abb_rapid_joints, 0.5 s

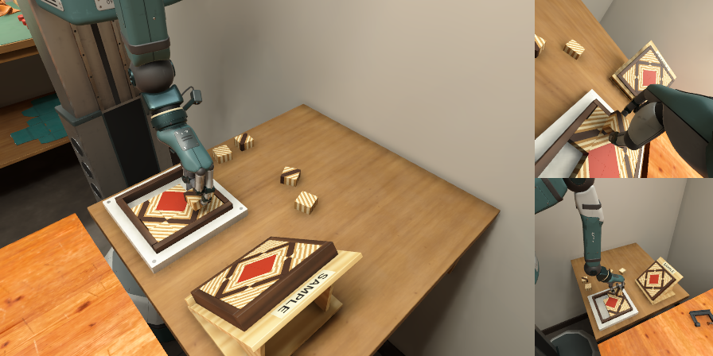R joints 15 59 128 -45 -11, 461 -101 78, -2 -11 -99, 99 -11 0, 20, tips 15 22 124, 15 71 125, 7 44 65. Torso joints 899. Base. Camera 913 -381 575, -51 54 -67, 73 68 0
MoveAbsJ [15.3,59.3,128.3,-45.0,-11.0], vmax, fine, tool0;
g_MoveTo 20.0;
Set_thumb [14.9,22.4,124.3];
Set_index [15.4,71.3,125.2];
Set_middle [6.5,43.6,65.2];
Set_torso [899.0];
Set_base [0.0,0.0,0.0];

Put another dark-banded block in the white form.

MoveAbsJ [13.2,63.3,140.5,-60.7,-8.7], vmax, fine, tool0;
g_MoveTo 5.5;
Set_thumb [15.2,28.7,123.4];
Set_index [15.4,65.1,124.3];
Set_middle [6.5,43.6,65.1];
